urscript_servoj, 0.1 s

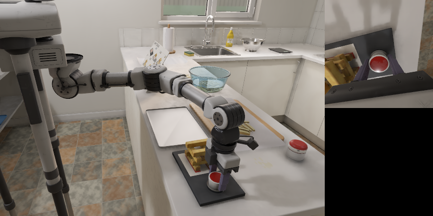R joints 27 98 95 60 81 90 -79, 599 -549 39, 1 0 -100, -14 -99 -1, 51. Torso joints 630. Base. Camera 218 -951 542, 38 81 -45, 91 -41 3
servoj([0.4674, 1.7133, 1.6595, 1.0552, 1.4124, 1.5682, -1.3770])
rq_move(137)
set_torso([0.630])
set_base([0.000, 0.000, 0.0000])

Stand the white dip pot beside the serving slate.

servoj([0.4675, 1.7120, 1.6603, 1.0553, 1.4130, 1.5673, -1.3774])
rq_move(103)
set_base([0.000, 0.000, 0.0001])
